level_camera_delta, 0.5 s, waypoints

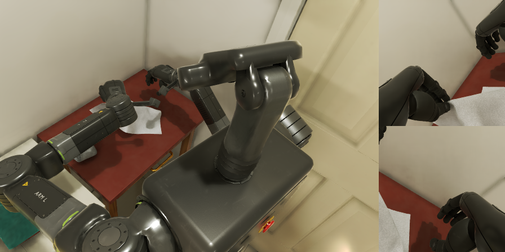R -19 806 855, -21 95 21, -68 -30 67, 37, tips 15 21 125, 21 73 126, 4 73 126, -13 73 122, -28 75 109. L -138 768 734, -13 92 38, 30 40 -86, 0, tips 15 -39 125, 21 -52 126, 4 -49 127, -13 -47 122, -28 -49 110. Base. Camera 1699, 11 76 64, 99 -14 0

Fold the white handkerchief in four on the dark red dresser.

R508532479492507493501t499500500i500500500m500500500r500500500l501501500 L500500500t502480492i499512495m501507497r500499500l500500500 B500500500
